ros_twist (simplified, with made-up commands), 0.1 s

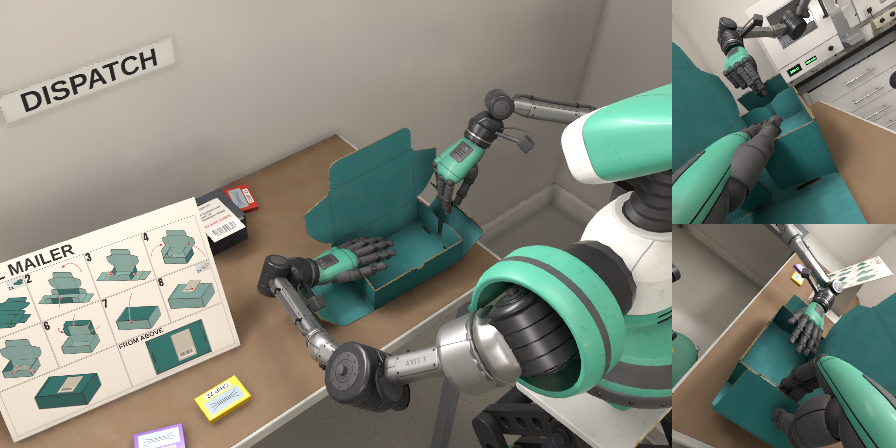R 444 -141 117, -1 -6 -100, 13 99 -6, 4, tips 16 44 122, 22 72 128, 7 54 127, -10 41 58, -21 40 52. L 467 98 3, -18 -46 -87, 3 88 -47, 28, tips 51 -105 74, 27 -141 100, 4 -154 102, -18 -145 97, -40 -124 84. Base. Camera -246 799 1137, 54 -48 -69, -65 -76 1

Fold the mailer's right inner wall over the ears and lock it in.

right_twist: {linear: {x: -0.003, y: 0.006, z: 0.003}, angular: {x: -0.08, y: 0.03, z: 0.03}}
right_gripper: {position: 0.000}
right_thumb: {thumb_x: 0.000, thumb_y: 0.000, thumb_z: 0.000}
right_index: {index_x: 0.000, index_y: 0.000, index_z: 0.000}
right_middle: {middle_x: 0.002, middle_y: -0.011, middle_z: -0.012}
right_ring: {ring_x: 0.001, ring_y: 0.006, ring_z: -0.014}
right_little: {little_x: -0.006, little_y: 0.010, little_z: -0.008}
left_twist: {linear: {x: 0.000, y: 0.000, z: 0.000}, angular: {x: 0.00, y: 0.00, z: 0.00}}
left_gripper: {position: 0.030}
left_thumb: {thumb_x: -0.026, thumb_y: -0.007, thumb_z: 0.001}
left_index: {index_x: 0.000, index_y: 0.000, index_z: 0.000}
left_middle: {middle_x: 0.000, middle_y: 0.000, middle_z: 0.000}
left_ring: {ring_x: 0.000, ring_y: 0.000, ring_z: 0.000}
left_little: {little_x: -0.001, little_y: -0.017, little_z: -0.003}
cmd_vel: {linear: {x: 0.000, y: 0.000}, angular: {z: 0.00}}
